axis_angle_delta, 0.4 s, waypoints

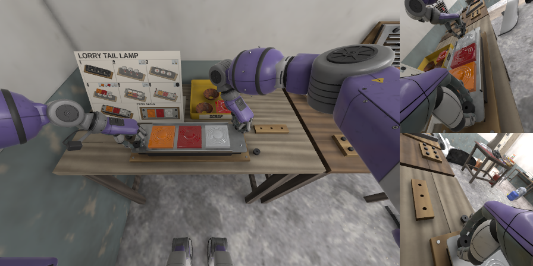R 470 -157 60, 0 0 -100, -72 -69 0, 18, tips 15 29 124, 23 63 125, 6 62 125, -11 43 56. L 387 238 59, 0 1 -100, -43 90 1, 18, tips 16 -31 124, 24 -64 125, 5 -64 125, -11 -43 56. Base. Head 0 54. Camera 110 0 514, 58 0 -81, 0 -100 0

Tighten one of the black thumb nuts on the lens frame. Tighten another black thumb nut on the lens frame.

right position: 0.0 0.0 0.0; rotation: 0.01 0.00 -1.00 40.3; gripper: 0.3; thumb: 0.2 2.1 -0.7; index: -0.1 -0.9 -0.2; middle: 0.0 -0.9 -0.3; ring: 0.0 0.0 0.0
left position: 0.1 0.0 0.1; rotation: -0.01 0.00 -1.00 40.0; gripper: 0.3; thumb: -0.1 -1.9 -0.6; index: -0.2 1.0 -0.3; middle: 0.0 1.0 -0.4; ring: 0.0 0.0 0.0
base: 0.0 0.0 0.0
head: 0.0 -0.2
